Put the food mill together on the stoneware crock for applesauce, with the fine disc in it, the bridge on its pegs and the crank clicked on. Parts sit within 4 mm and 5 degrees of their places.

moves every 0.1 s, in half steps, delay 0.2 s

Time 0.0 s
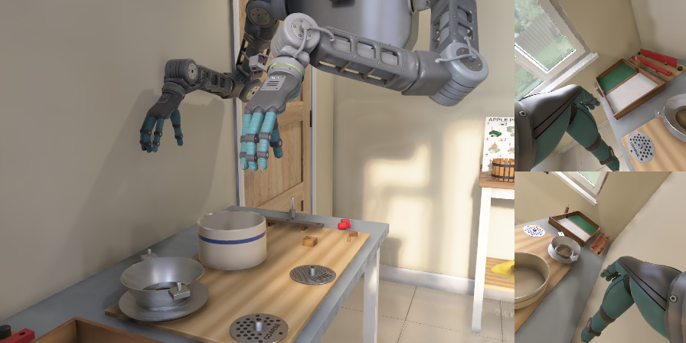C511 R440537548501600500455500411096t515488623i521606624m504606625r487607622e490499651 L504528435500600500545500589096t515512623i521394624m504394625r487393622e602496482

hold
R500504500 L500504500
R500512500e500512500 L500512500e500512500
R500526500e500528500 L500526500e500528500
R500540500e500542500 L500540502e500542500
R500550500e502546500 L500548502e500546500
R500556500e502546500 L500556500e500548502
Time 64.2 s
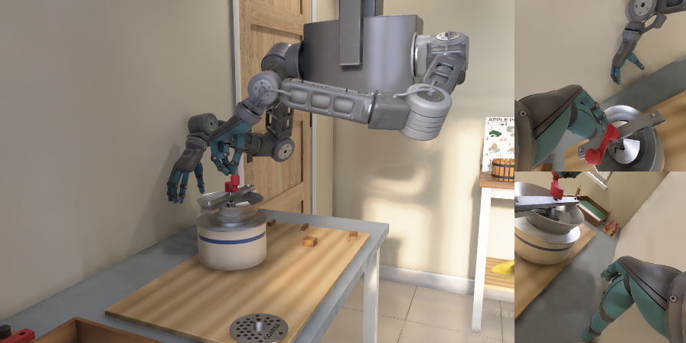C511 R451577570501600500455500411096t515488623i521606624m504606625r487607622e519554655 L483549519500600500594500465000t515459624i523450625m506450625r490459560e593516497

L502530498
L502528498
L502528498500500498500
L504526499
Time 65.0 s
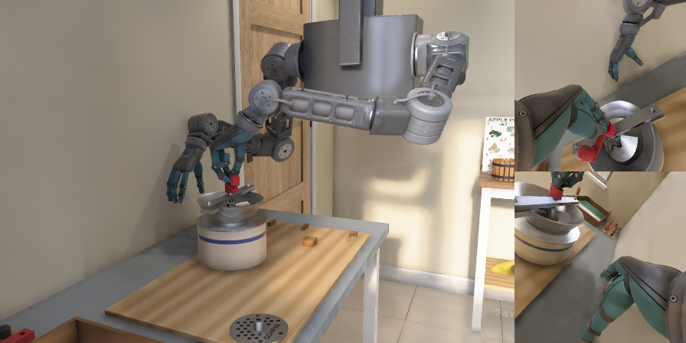C511 R451577570501600499455500411096t515488623i521606624m504606625r487607622e519554655 L483554518501600500594499465000t515459624i523451625m506452624r490459560e594518498

L513546498499498496500
Lr500499498
hold
L510534500498500498500
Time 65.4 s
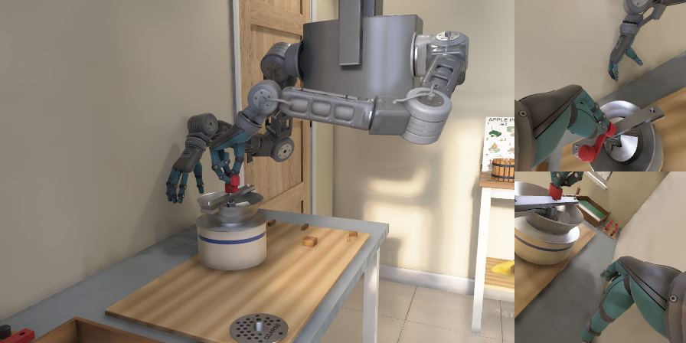C511 R451577570501600500455500411096t515488623i521606624m504606625r487607622e519554655 L483554518501600500594499465000t516458624i524451625m505453624r490457556e594518498

L504516501498500500500
L502490500500500502500
L505464503
L515432509t501489495i498504497m500502498
L531412520t500502499i500494501m501492501r500502504e515466476
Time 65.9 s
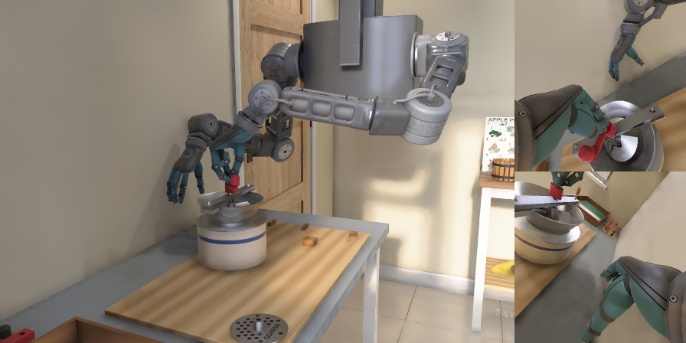C511 R451578570501600500455500411096t515488623i521606624m504606625r487607622e519554655 L484553518500600500594500465000t515457624i524451625m505452624r490457556e594518498

L548414534t500516501i501483501m501480502r500502507
L565428544t500522501i500480500m501478501r500500507
L566452546r500501506
L558474538
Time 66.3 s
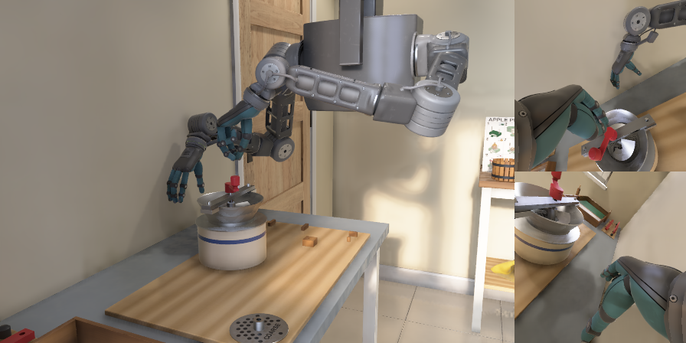C511 R451577570501600500455500411096t515488623i521606624m504606625r487607622e519554655 L491537523499600500594500465011t515465624i524440626m506439625r490459561e599513493

L538490524
L516498511i500499500
L504500503
hold
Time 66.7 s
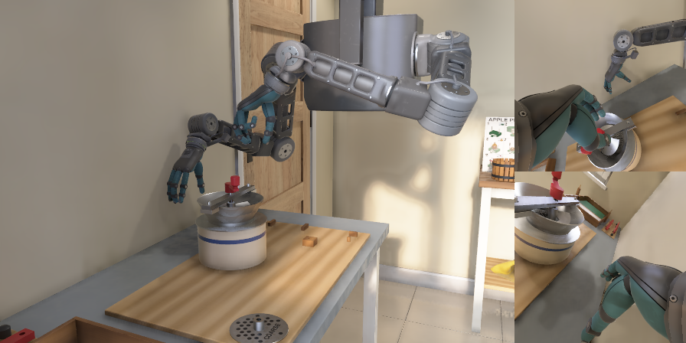C511 R451577570501600500455500411096t515488623i521606624m504606625r487607622e519554655 L501531529499600500594501465035t515478624i524429625m507428625r490460566e604513491

hold
hold
hold
hold
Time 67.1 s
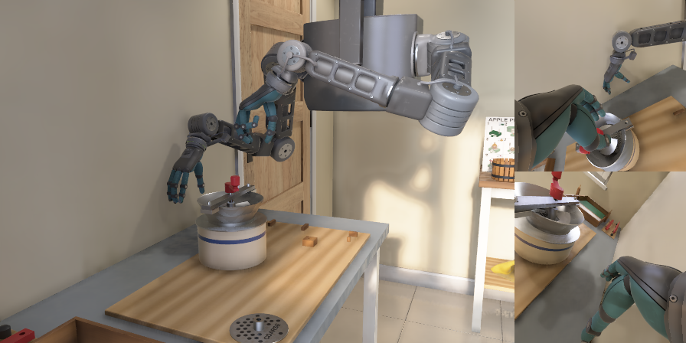C511 R451577570501600500455500411096t515488623i521606624m504606625r487607622e519554655 L501532529500600500594500465036t515479624i524428625m507428625r490460566e604513491

hold
hold
hold
hold
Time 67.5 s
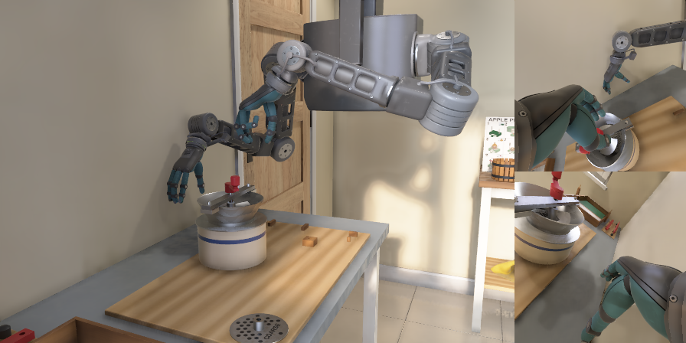C511 R451577570501600500455500411096t515488623i521606624m504606625r487607622e519554655 L501532529500600500594500465036t515479624i524428625m507428625r490460566e603513491

done
